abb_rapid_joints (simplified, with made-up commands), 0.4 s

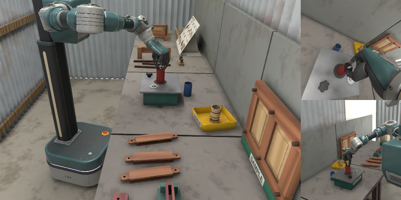R joints 101 34 -108 113 55 -75 93, 545 -35 172, 1 0 -100, 100 -9 1, 12, tips 14 29 124, 16 66 125, 7 45 62, -10 43 56, -22 41 51. Torso joints 570. Base. Camera 826 -1180 634, -24 84 -48, 96 29 1
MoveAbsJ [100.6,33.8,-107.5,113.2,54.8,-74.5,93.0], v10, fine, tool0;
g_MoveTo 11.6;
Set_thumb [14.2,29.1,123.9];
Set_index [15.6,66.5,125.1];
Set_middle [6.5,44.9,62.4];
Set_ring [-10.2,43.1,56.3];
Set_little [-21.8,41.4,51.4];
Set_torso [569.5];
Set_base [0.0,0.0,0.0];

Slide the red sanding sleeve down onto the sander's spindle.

MoveAbsJ [103.7,34.3,-106.0,113.9,58.5,-75.9,91.4], v80, fine, tool0;
g_MoveTo 11.2;
Set_thumb [15.4,27.4,124.2];
Set_index [14.8,65.6,125.2];
Set_middle [6.5,43.9,71.3];
Set_ring [-10.2,41.1,63.3];
Set_little [-20.8,39.4,57.4];
Set_torso [570.7];
